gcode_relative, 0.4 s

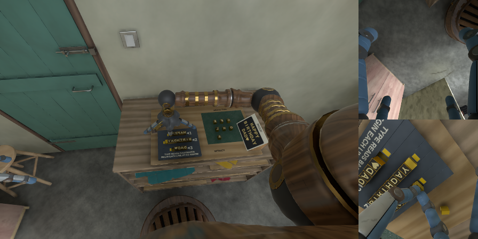R 554 -93 73, 0 0 -100, 99 -17 0, 0, tips 0 -7 180, 144 0 159, 0 10 180, -145 0 158. L 365 555 300, 0 0 -100, 0 -100 0, 195, tips 0 110 179, 110 0 179, 0 -110 179, -110 0 179. Base. Head -16 55. Camera 104 -18 848, 55 -16 -82, -28 -96 0

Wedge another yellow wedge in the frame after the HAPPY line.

T1 G91 G1 X0.0 Y-0.8 Z-10.0
T1 M100 (thumb) 0.0 3.7 -2.6
T1 M100 (index) -8.1 0.0 5.8
T1 M100 (middle) 0.0 -5.6 -2.6
T1 M100 (ring) 8.5 0.0 7.5
